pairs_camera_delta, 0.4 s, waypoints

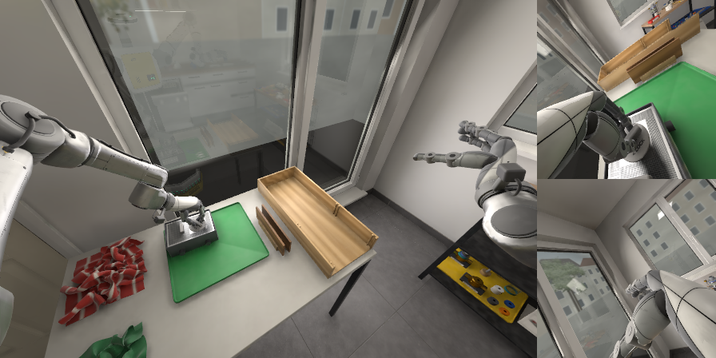R 394 -84 431, -29 -46 84, 87 -50 3, 104, tips 9 -10 133, 25 112 135, 7 113 135, -11 113 131. L -295 175 790, 4 77 64, -79 41 -45, 8, tips 16 -36 134, 25 -62 136, 6 -56 133, -11 -46 60. Base. Camera 721, 0 -77 -63

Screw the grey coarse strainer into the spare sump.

R: position x=+0 y=-1 z=+2 rotation rx=+0.0 ry=+0.0 rz=-0.1 | L: position x=+1 y=+4 z=+4 rotation rx=-0.1 ry=-5.2 rz=-4.0 grip=-1 thumb thumb_x=+0 thumb_y=+1 thumb_z=+0 index index_x=+0 index_y=-1 index_z=+0 middle middle_x=+0 middle_y=-1 middle_z=+0 ring ring_x=+0 ring_y=+1 ring_z=+1 | base forward=+0 left=+0 turn_left=+0.0
